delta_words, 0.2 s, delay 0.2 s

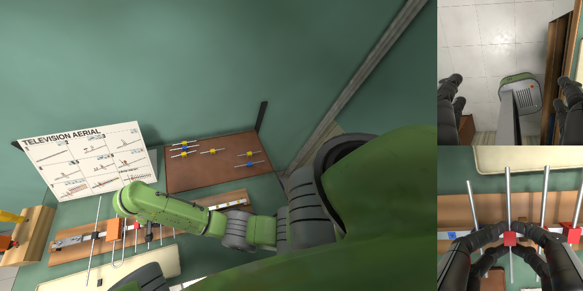R -223 699 143, 0 100 0, -98 0 -22, 2, tips 19 -9 145, 18 8 145, -18 9 145, -18 -9 146. L -484 626 -310, 0 100 0, -15 0 99, 126, tips 18 74 147, 18 -74 147, -18 -74 147, -18 74 147. Base. Head -25 55. Camera 760, 0 82 57, 100 0 0

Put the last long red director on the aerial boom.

R down 1 open 6t500496500i500503500m500504500r500496500 L right 0 B500500500
